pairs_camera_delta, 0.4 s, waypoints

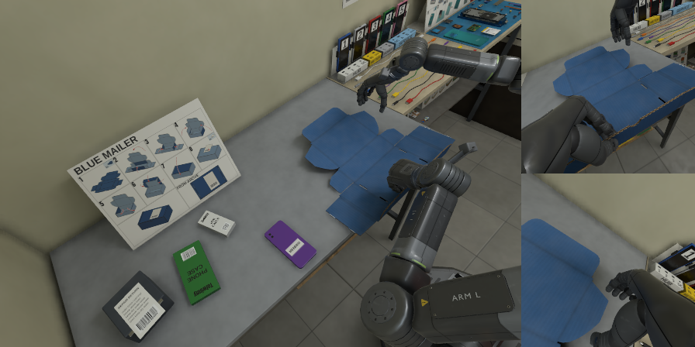R 395 -243 1019, 14 74 66, -60 -46 65, 69, tips 15 5 124, 21 89 125, 4 89 125, -12 90 122, -28 91 109. L 430 25 827, 43 43 79, 54 58 -61, 0, tips 16 -35 123, 20 -48 125, 5 -47 124, -12 -46 122, -28 -49 110. Base. Camera 1575, -14 -63 -76

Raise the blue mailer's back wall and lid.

R: position x=+0 y=+0 z=+0 rotation rx=+0.1 ry=-0.1 rz=-0.2 grip=+1 thumb thumb_x=+0 thumb_y=+0 thumb_z=+0 index index_x=+0 index_y=+0 index_z=+0 middle middle_x=+0 middle_y=+1 middle_z=+0 ring ring_x=+0 ring_y=+1 ring_z=+0 little little_x=+0 little_y=+1 little_z=+0 | L: position x=+2 y=+8 z=+1 rotation rx=+2.0 ry=-0.3 rz=+1.9 grip=+1 thumb thumb_x=+3 thumb_y=-28 thumb_z=-13 index index_x=-1 index_y=+18 index_z=-9 middle middle_x=-1 middle_y=+5 middle_z=-3 ring ring_x=+0 ring_y=+1 ring_z=+0 little little_x=+0 little_y=+0 little_z=+0 | base forward=+0 left=+0 turn_left=+0.0
